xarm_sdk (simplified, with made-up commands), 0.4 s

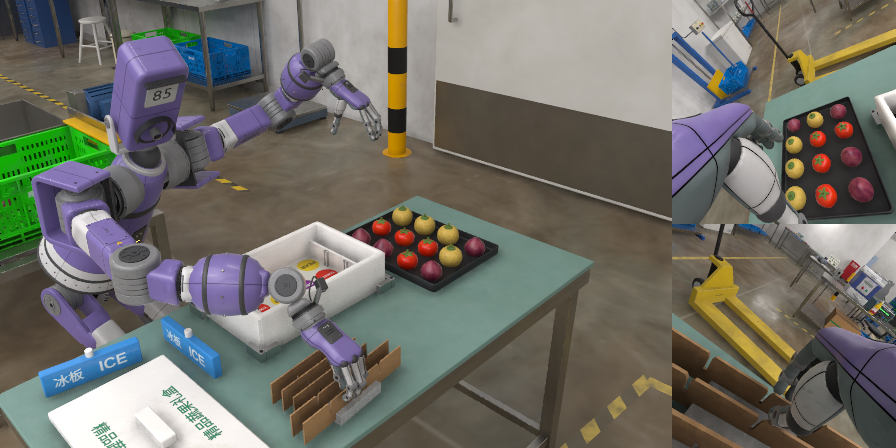R 771 -253 57, 14 -3 -99, 96 -25 14, 14, tips 15 32 124, 21 61 125, 4 61 125, -12 62 122. L 480 392 302, 0 0 -100, -100 0 0, 96, tips 15 12 123, 21 -106 124, 4 -106 125, -13 -107 122. Base. Camera 1219 -1127 905, -42 79 -46, 89 45 -4
right.set_servo_cartesian([770.9, -253.3, 57.4, 171.9, -0.2, 75.1])
right.set_gripper_position(120)
right.move_thumb(15.1, 32.4, 124.3)
right.move_index(20.9, 60.8, 125.3)
right.move_middle(4.1, 61.2, 125.1)
right.move_ring(-12.4, 61.9, 121.8)
left.set_servo_cartesian([480.2, 391.9, 302.3, -180.0, 0.0, -90.0])
left.set_gripper_position(850)
left.move_thumb(15.0, 12.0, 123.1)
left.move_index(21.1, -105.7, 124.2)
left.move_middle(4.0, -106.2, 125.3)
left.move_ring(-12.5, -106.9, 121.5)
base.move(0.0, 0.0, 0.0)

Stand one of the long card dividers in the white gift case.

right.set_servo_cartesian([771.2, -253.3, 56.6, 171.9, -0.2, 75.1])
right.set_gripper_position(90)
right.move_thumb(15.1, 35.4, 124.3)
right.move_index(21.0, 58.8, 125.3)
right.move_middle(4.1, 59.2, 125.1)
right.move_ring(-12.4, 58.9, 121.8)
left.set_servo_cartesian([480.3, 391.6, 302.5, -180.0, 0.0, -90.0])
